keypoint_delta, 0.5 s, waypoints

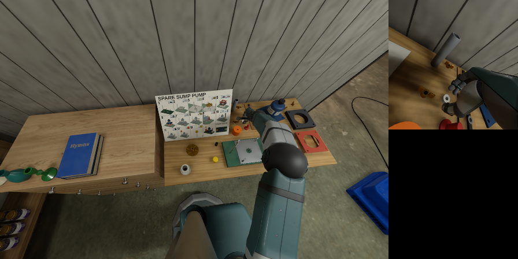R 347 758 480, 1 100 2, 30 -2 95, 32, tips 15 24 124, 23 70 125, 6 70 125. Base. Head 83 62. Camera 1635, 0 88 47, 100 0 0

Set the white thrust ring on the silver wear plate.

R500514500502500506498500495t500505500i500496500m500496500 B500500500
